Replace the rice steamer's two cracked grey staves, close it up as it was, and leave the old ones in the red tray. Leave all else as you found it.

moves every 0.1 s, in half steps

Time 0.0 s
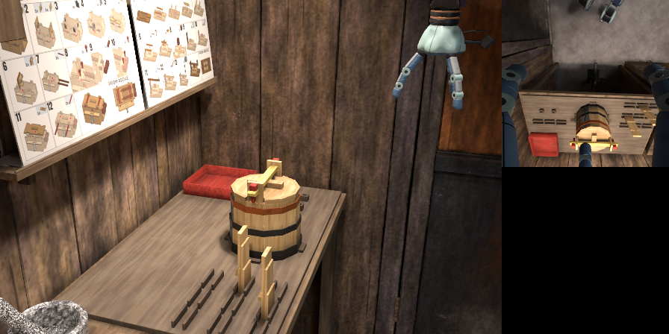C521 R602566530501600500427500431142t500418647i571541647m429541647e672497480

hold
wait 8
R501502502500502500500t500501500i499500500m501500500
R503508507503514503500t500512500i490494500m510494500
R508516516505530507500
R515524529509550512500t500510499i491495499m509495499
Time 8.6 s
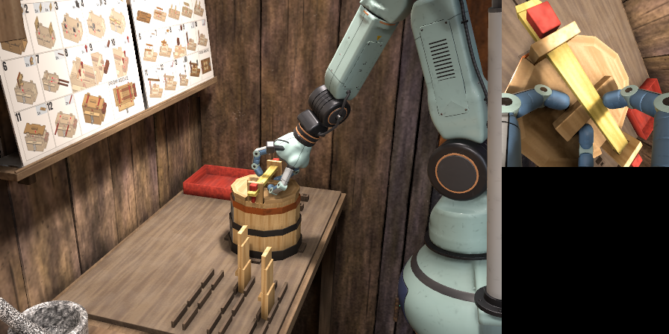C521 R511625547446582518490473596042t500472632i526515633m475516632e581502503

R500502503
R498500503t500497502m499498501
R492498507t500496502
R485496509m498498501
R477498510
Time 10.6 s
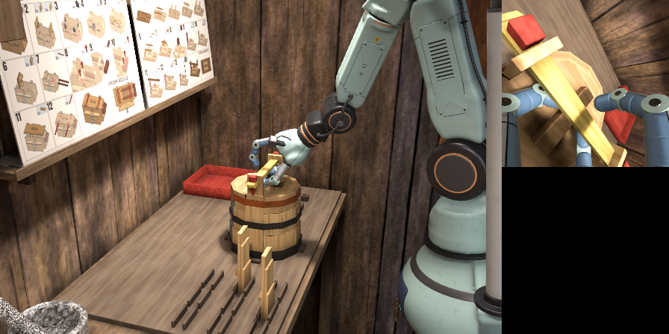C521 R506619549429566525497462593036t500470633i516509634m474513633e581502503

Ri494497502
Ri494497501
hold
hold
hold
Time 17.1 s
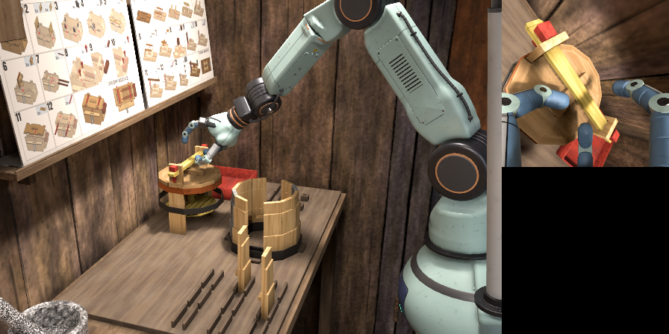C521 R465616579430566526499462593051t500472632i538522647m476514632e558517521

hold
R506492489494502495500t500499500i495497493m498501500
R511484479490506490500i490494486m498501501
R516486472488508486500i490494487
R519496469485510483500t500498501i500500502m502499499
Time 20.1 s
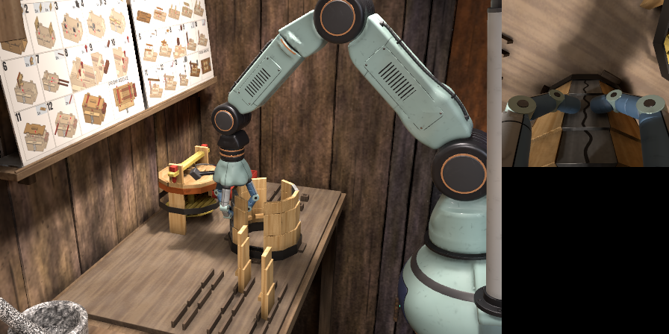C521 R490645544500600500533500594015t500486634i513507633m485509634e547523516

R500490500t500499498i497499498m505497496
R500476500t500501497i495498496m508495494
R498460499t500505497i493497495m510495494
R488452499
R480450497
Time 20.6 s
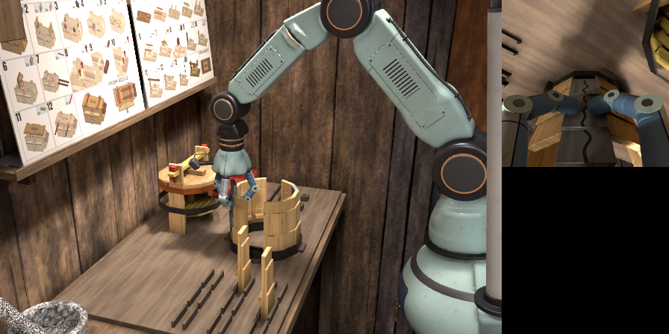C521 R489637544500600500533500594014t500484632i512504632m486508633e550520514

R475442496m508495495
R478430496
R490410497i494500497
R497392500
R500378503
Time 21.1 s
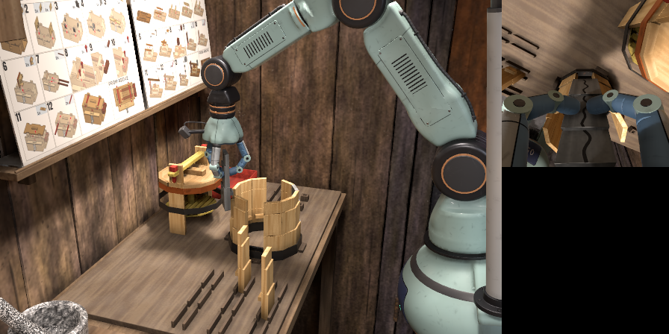C521 R485615543500600500533499594013t500485631i511504631m486508633e556514510

R504378508500500500500
R510394523502498501500
R517414543505494504500
R527438566508490506500
R534460587510488507500i494501497
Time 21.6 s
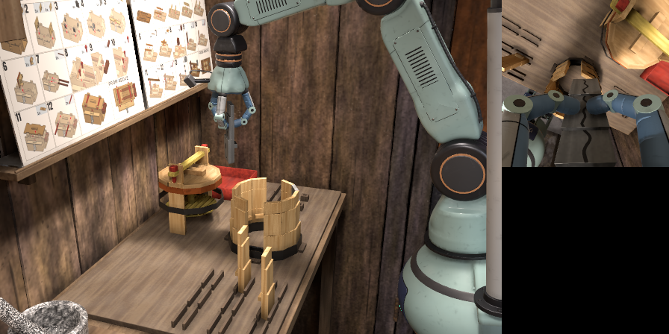C521 R489589552497600504529497596013t500485631i511504631m486508633e565509509

R540482602512488507500
R542496613515486509500
R538508615515484509500
R531516614517484508500
R520524619518484509500
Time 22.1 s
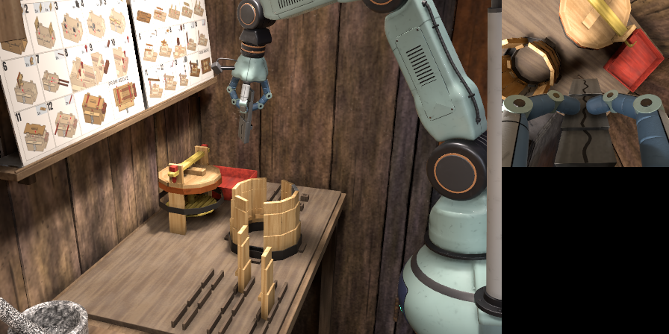C521 R499588582487598515516487598013t500485631i511504631m486508633e569509516

R510534616518484509500
R498544614518486509500i494502497m508494495
R486552610518486506500
R472560605518486506500
R463568598517486508500
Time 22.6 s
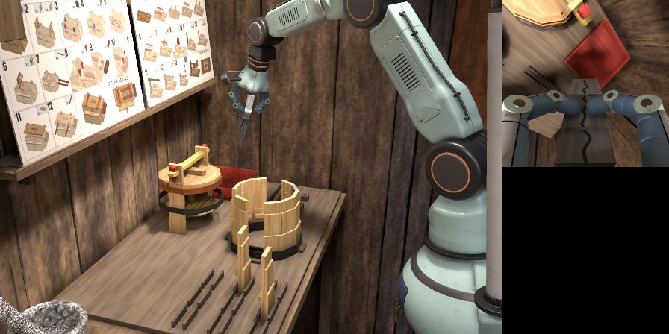C521 R497600613478594527504474596013t500485631i511504631m485508633e563519531

R457572593517488508500
R451574586516490505500
R445578584516490505500
R444580583515488507500
R448576578515488507500
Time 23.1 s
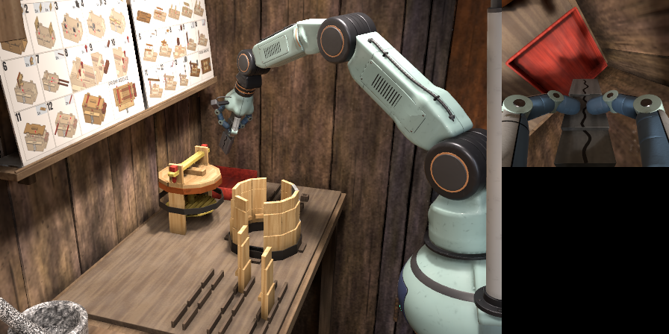C521 R484620637470588536495461592013t500485631i511504631m485508633e553540548

R454566570515490507500
R463552555512494504500i494503497m508494494
R473536535508496503500
R485520516
R494508505503500502500i495499496m509496495
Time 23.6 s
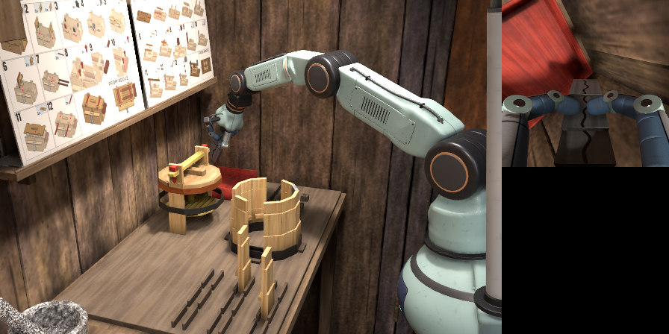C521 R476632650466585541491454588013t500485631i511504631m485508632e549560557

hold
hold
R498520496i494500497
R498542493m508495495
R496558492500498500500
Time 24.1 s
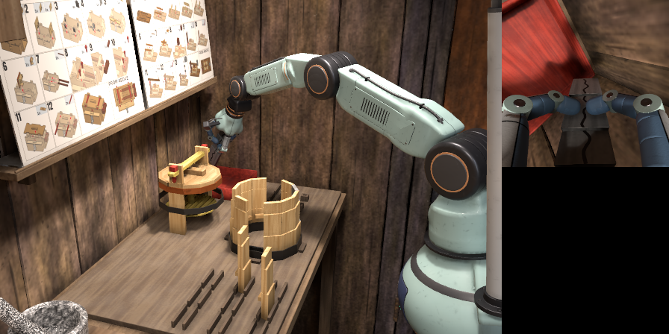C521 R475636650465584542491453588013t500485631i511503631m486508632e548561557

R499560492
R508548486498500499500
R516538479497500498500i494501497
R521530473495500496500
R522534471492500494500
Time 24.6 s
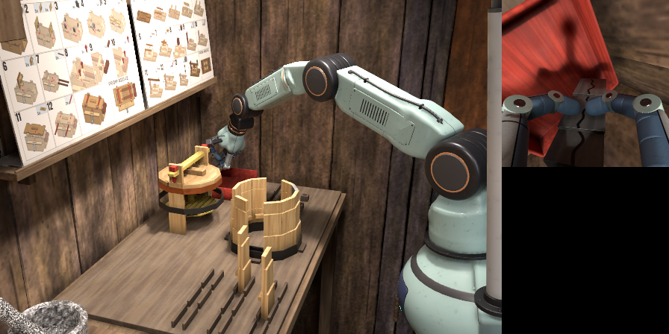C521 R478648645466585540490455589012t500485631i511503630m485508632e548561557

R517538481489500489500i496502499m508494495
R511540489485500486500
R505538494486500489500
R501534498489500491500
R500532500489500491500i496504500
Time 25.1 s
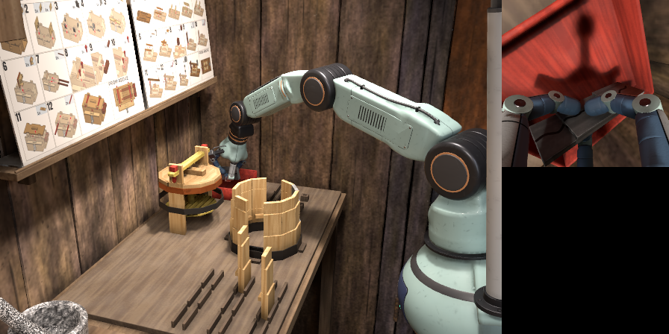C521 R481658642474592530486466593012t500485631i510502629m485508633e547569559

R500530500490500493500
R501518498
hold
R500500500
hold
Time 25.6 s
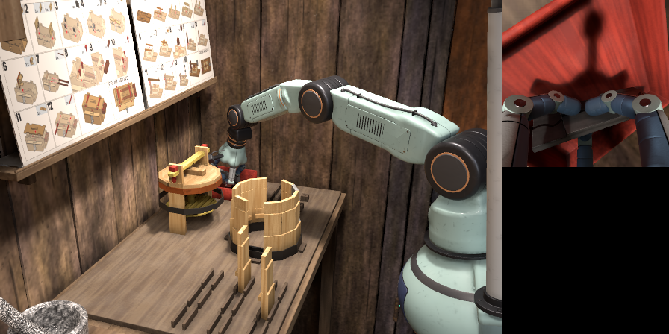C521 R481662641477594526485470594012t500485631i510503630m485508633e546576560

hold
R500496500i498502500m507495496
R500494500t500501500i499501500m502498499
Rt500499500i501501500m499500500
R500496500t500497500i503502500m497502500
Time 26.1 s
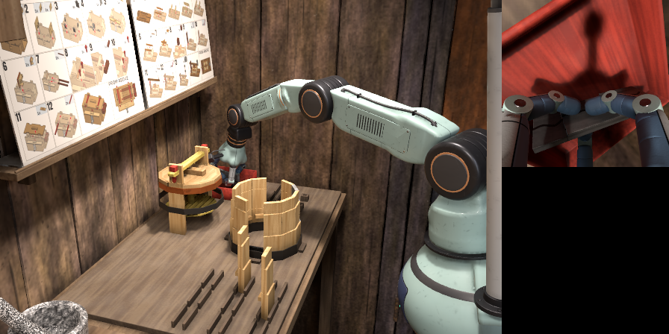C521 R481662641477594526485470594013t500485631i510503630m484508633e546576560

R500478500500500497500t500494500i505503500m496502499
R500454500t500485501i515511501m488507499
R501432498t500488501i513510502m490506500
R505416494498500499500m495504500
R515408474498496496500
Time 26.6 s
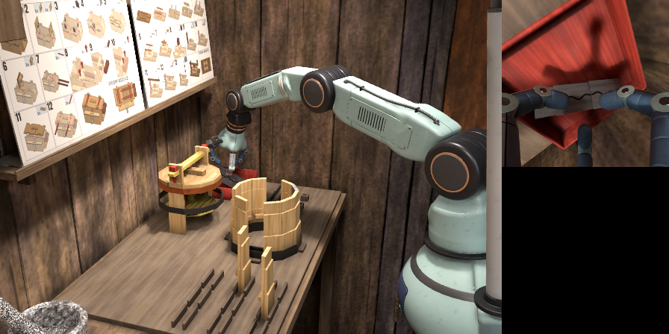C521 R482648641479594526485471594042t500471632i524513632m473515633e547567558

R527406452496492495500
R540416428496488492500
R549432409496486489500
R555448399493484487500i500501500
R560462392493482487500
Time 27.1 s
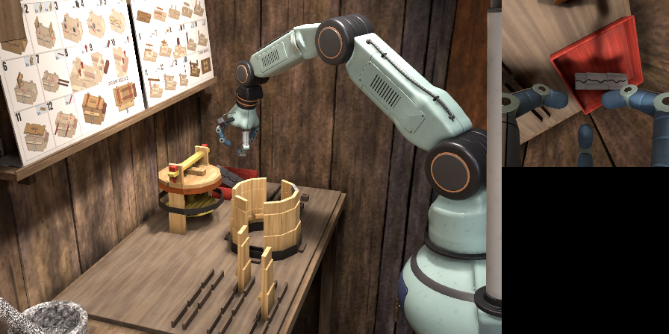C521 R493628621483596521472475593043t500470632i526514632m474515633e554536544

R561474391493482487500
R560478389491482488500
R560480389490482487500
R560480389490482487500
R562480389490480487500
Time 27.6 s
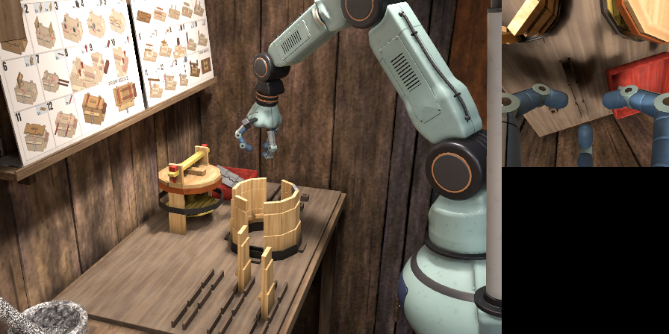C521 R509621591490599512455484588043t500470632i525515632m474515633e564515526

R562482389490480487500
R561488388491482488500
R560498389490482490500
R556512397490482490500
R547530413489484491500
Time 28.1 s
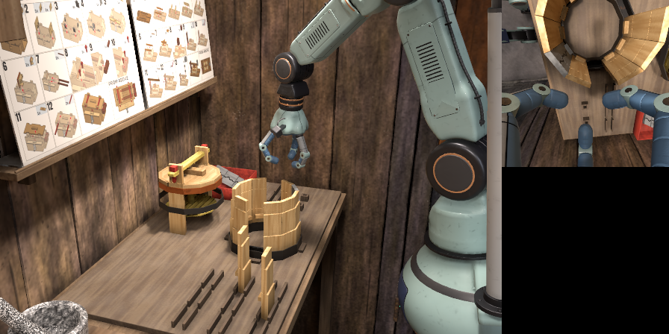C521 R526619561498600504439495579043t500470632i525515632m474515633e576504509

R532548439492488494500
R520564465495494496500
R508574483497498498500
R501578496
R500568500
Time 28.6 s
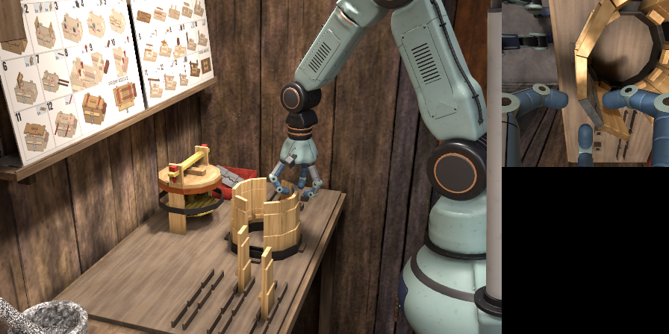C521 R531636552501600500435501576043t500470632i525515632m474515633e571507513

R502552501
R502528501
R500510500
hold
hold
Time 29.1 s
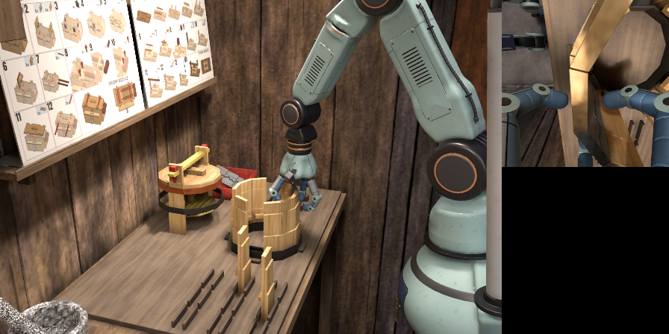C521 R531644552501600500435501576043t500470632i525515632m474515633e567510517

R500504500t500507500i495497500m505497500
R500510500500502500500t500513500i490494500m510494500
Rm510494500
Rt500509500i490494500m511494500
Rt500507500i491495500m507496500
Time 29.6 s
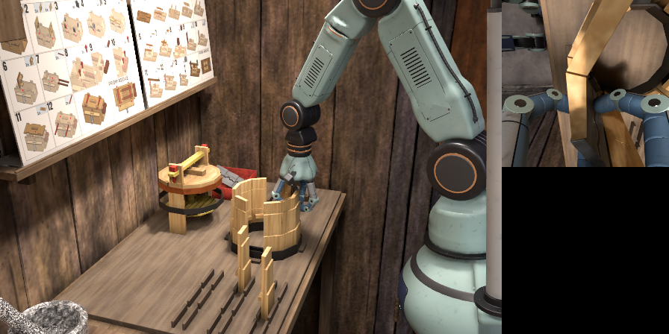C521 R531645552501600500436500577018t500484633i515509633m485508633e566511517

Rt500503500i501500500
R500496500t500497499i498499498m502499498
R500492500t500499498i495497496m504498497
R500476500t500501497i491495494m506498495
R502460501t500504497i491495495m507497495
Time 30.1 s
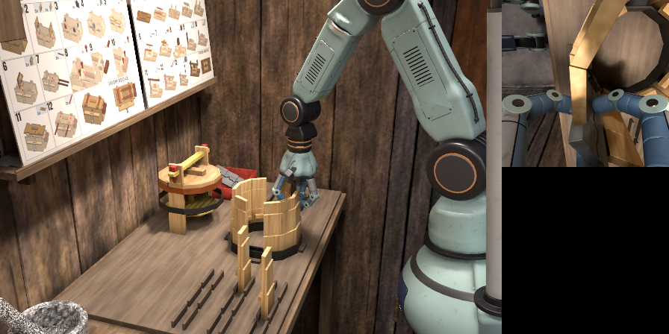C521 R531641552501600500436500577015t500484631i515508632m488506632e568510516

R510452503
R522450504
R525444504m506500497
R520432503500500500500
R512412501
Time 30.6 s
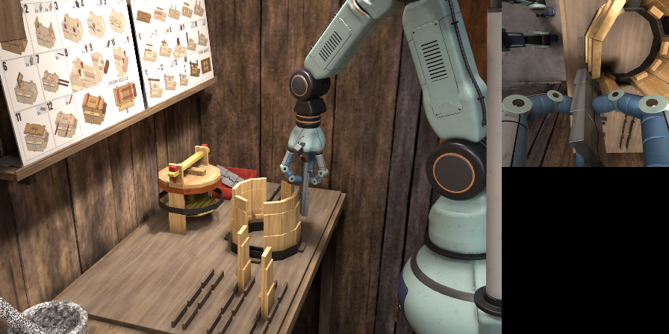C521 R536625553500600500436500577014t500484631i515508632m488504631e578503508

R503394502500500500500
R499388514502498501500
R495396529503496502500
R491418551505494504500
R487440573508490506500
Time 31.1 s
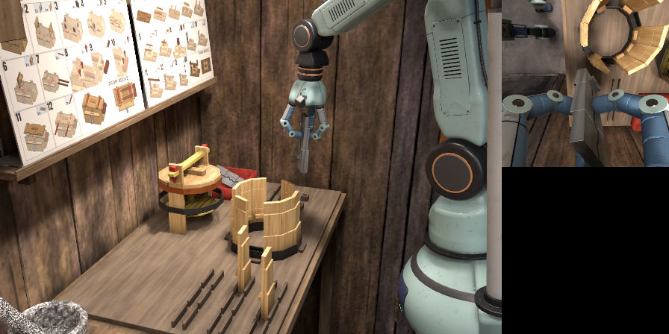C521 R535598561497600503433496574014t500484631i515508632m488504631e588499499

R483466595511488506500
R480486611514486508500
R474500619515484509500
R468510617517484511500
R459516612518484509500t500502499i492495495m506501498
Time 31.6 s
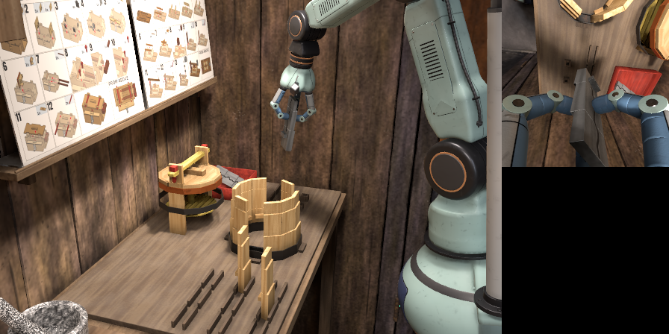C521 R528596591488598514424482563014t500484631i515508632m488504631e581504512

R453522607518484509500
R440530601520484510500m506502498
R431538593520484510500
R424544583518486509500
R417550575518486509500
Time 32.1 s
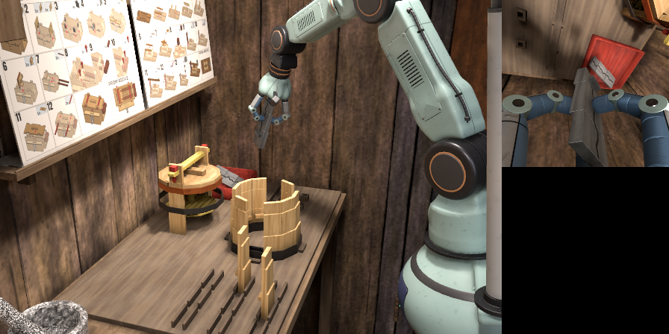C521 R510606617478594527418467547014t500484631i515508632m489504631e570515530

R408556563520486507500
R405560555520486507500
R404560550518486506500
R403562547518488506500i492495495
R408564541517490508500
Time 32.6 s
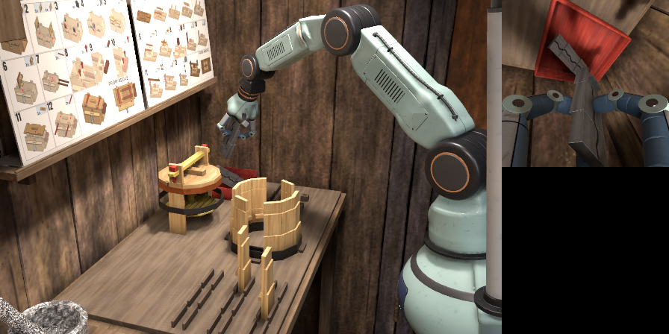C521 R485621632470587538415457531014t500484631i515508632m489504631e556533543

R419562536515490507500
R441554525511492506500i492496496m505499497
R463542515508496503500
R484524505
hold
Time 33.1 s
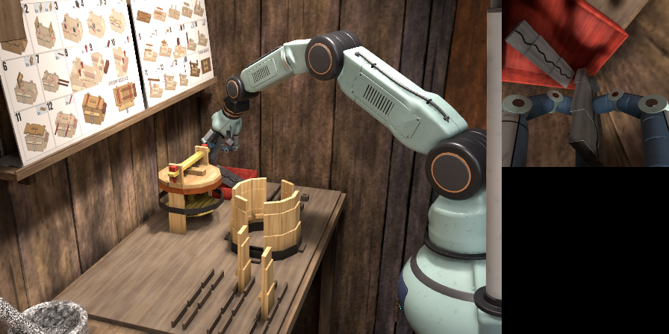C521 R474632637466584542415453524014t500484631i514508632m488503631e548548549

hold
hold
R498522499500498500500
R498546499
R498562499500498500500m506501496
R500560497499498502500
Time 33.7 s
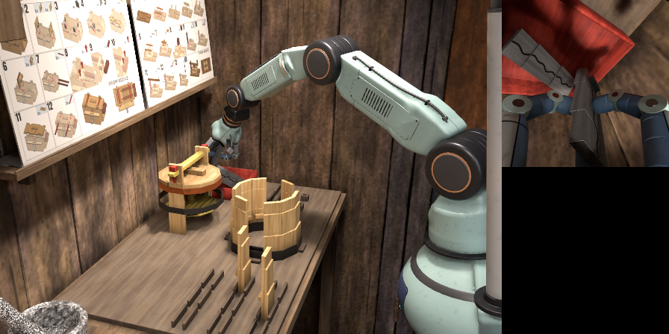C521 R474640637465584542415453523014t500484631i515508632m489503631e547551550

R507550488497498500500i492496495m506501497
R517536478497500498500
R524532473493500492500
R522536474487500487500
R515534484481500485500m505502499
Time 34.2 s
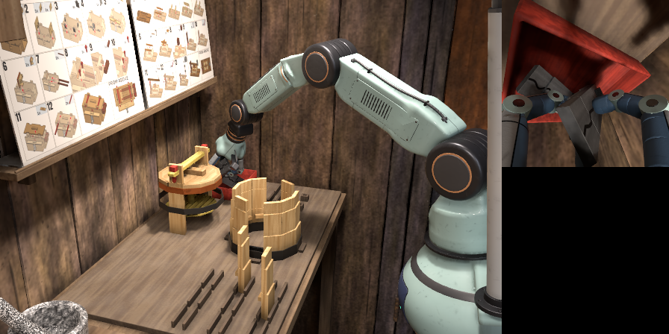C521 R478651631469588537413458525013t500485631i515508632m489503630e546553551

R507530490478500483500t500502498i493495495
R504524495477500480500m504503499
R501520498477500480500
R500516500479500481500
R502514501482500484500i492495495
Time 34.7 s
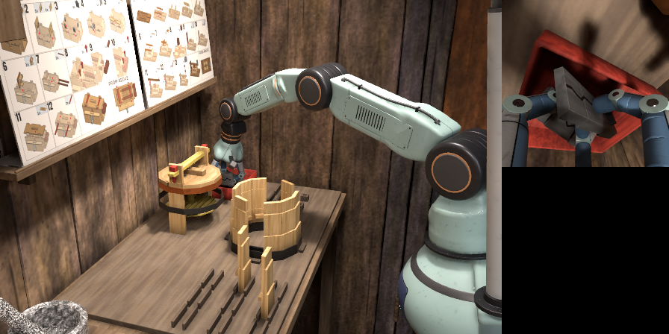C521 R480657629485597518407480532013t500485631i515508632m490502630e543569556

R501508498489500491500m504504500
hold
R500500500
Ri492494495
hold
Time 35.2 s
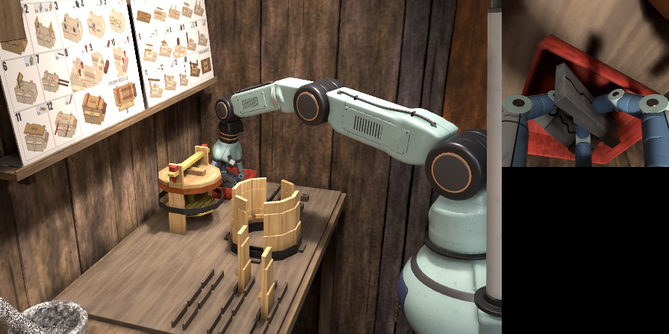C521 R480658629488598513407485532013t500485631i515508632m490503630e543577557

Rt500501499i494495496m502502500
R500498500t500501500i498499499m501501500
R500494500t500499500i501501500m499501500
Rt500497500i503502500m497502500
R500494500t500494500i504502499m495503500
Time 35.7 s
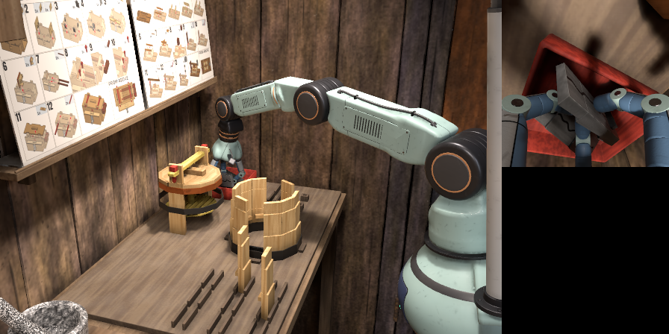C521 R480657629488598513407485532017t500483631i517509633m488504630e543576557

R500478500t500485501i511507499m485510501
R500456500t500489501i509506500m487510502
R501426498t500493501i506504500
R501398498i501501501
R500380497m499502501
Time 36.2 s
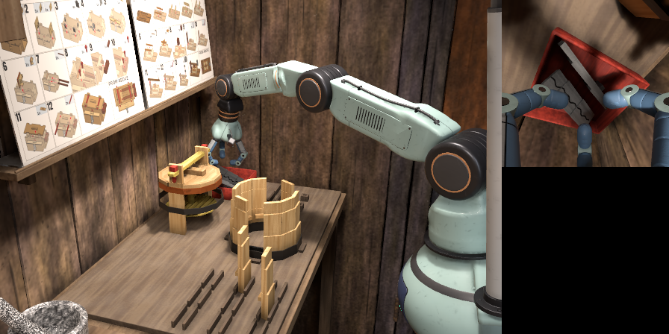C521 R480639629488598513407484532043t500470632i526515633m475514632e544568556

R500376493500498497500
R503378480500494497500
R505384464500492497500
R508402443500488497500
R510424425498484496500
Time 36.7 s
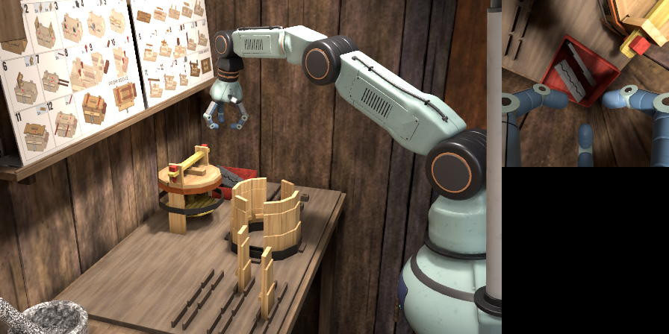C521 R481609619489599512404486525043t500470632i526515633m475515632e546550549

R513452404499478494500
R514478390498476493500
R516500381498474493500
R516516381498474493500
R517524382498474493500
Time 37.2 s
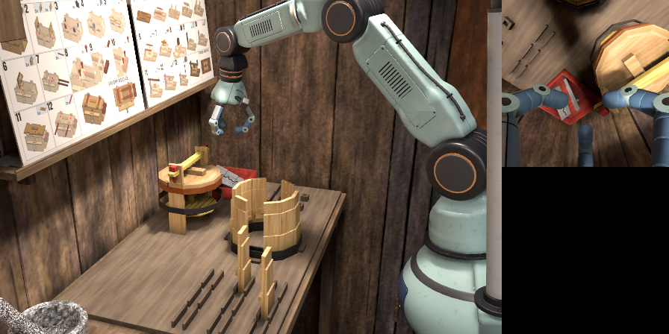C521 R485607589492599510400491502043t500470632i526515633m475515632e553524530

R516526384498474493500
R515528383496474495500
R516528381496474495500
R516528381496472495500
R515526383496474495500
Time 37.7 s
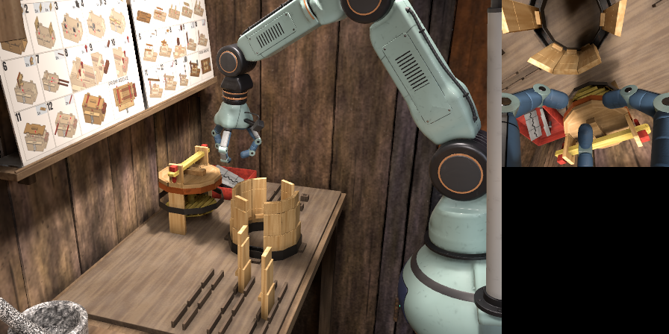C521 R490614557494600506403496477043t500470632i526515633m475515632e559513514

R515526383496474495500
R515526383496474495500
R516526384496474495500
R517528382496474495500
R516528381495472496500
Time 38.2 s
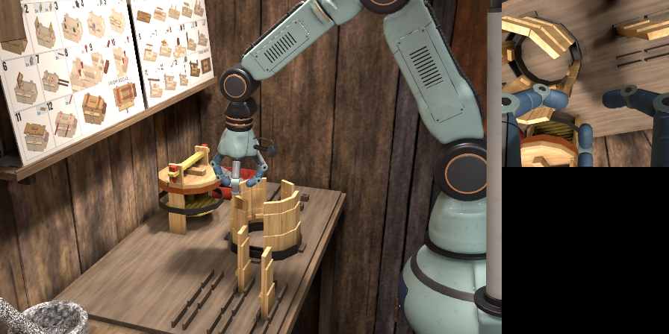C521 R494622524498600504411499454043t500470632i526515633m475515632e563509503

R515526383495474496500
R514524390495476496500
R514524400495476496500
R510518422495482496500
R506512446497488498500
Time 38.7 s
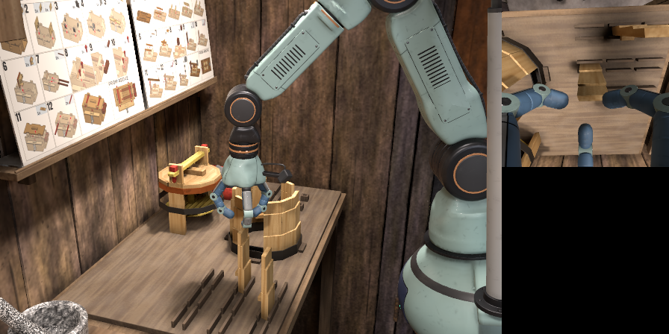C521 R497627498500600501423501437043t500470632i526515633m475515632e563508495

R504506475
R500502493
R500500500
hold
R500502500
R502518501500498500500
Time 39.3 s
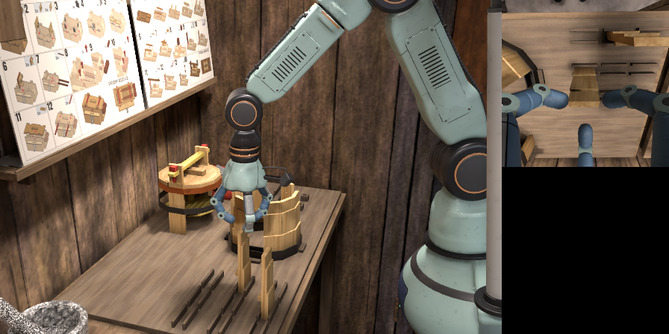C521 R498628496500600500424500435043t500470632i526515633m475515632e563508495

R505536504499496502500
R502552504
R502562501
R500558500
R500542500
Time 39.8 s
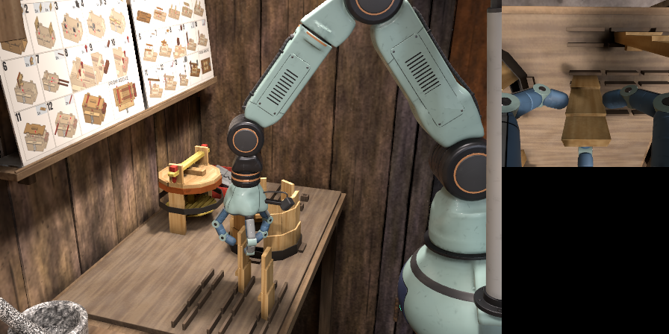C521 R498643497500600500425500434043t500470632i526515633m475515632e555512495

R500522500
R500508500500500500500
hold
hold
R500504500t500507500i495497499m505497500
